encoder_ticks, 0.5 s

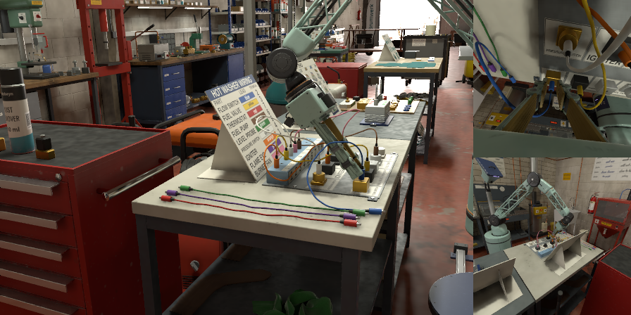R joints 38 44 94 25 74 24, 649 -310 924, -11 60 -79, -97 -23 -4, 26. Torso joints 46. Base. Camera 1791 190 1315, -75 -59 -28, -61 79 -3
2481,2549,3114,2333,2889,2320,26,46,0,0,2048

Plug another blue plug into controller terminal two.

2499,2544,3019,2313,2993,2348,26,46,0,0,2048
